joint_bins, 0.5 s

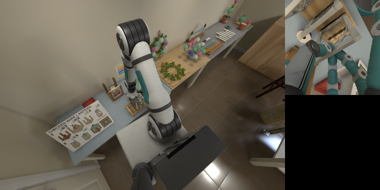R joints 3 41 129 1 11 -100, 435 -17 204, 0 0 -100, -11 99 0, 4, tips 0 -9 146, 93 -30 144, 6 9 147, -6 9 146, -93 -30 144. Torso joints 897. Base. Camera 0 151 1067, 43 -27 -86, -53 -85 0

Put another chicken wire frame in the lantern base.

120 82 128 126 175 138 5 128 128 128 125 129 129 128 128 128 128 128 128 130 129 129 128 128 128 128
